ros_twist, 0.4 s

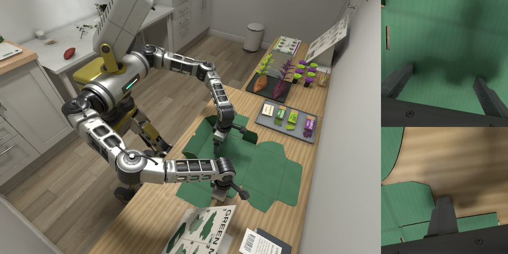R 602 -183 783, 11 -1 -99, -7 -100 0, 0. L 514 66 785, 1 0 -100, -11 -99 0, 100. Base. Camera 600 -515 1552, -26 61 -75, 92 40 1

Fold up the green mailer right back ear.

right_twist: {linear: {x: 0.002, y: 0.032, z: 0.037}, angular: {x: 0.00, y: 0.00, z: 0.00}}
right_gripper: {position: 0.004}
left_twist: {linear: {x: 0.000, y: 0.000, z: 0.000}, angular: {x: 0.00, y: 0.00, z: 0.00}}
left_gripper: {position: 0.100}
cmd_vel: {linear: {x: 0.000, y: 0.000}, angular: {z: 0.000}}
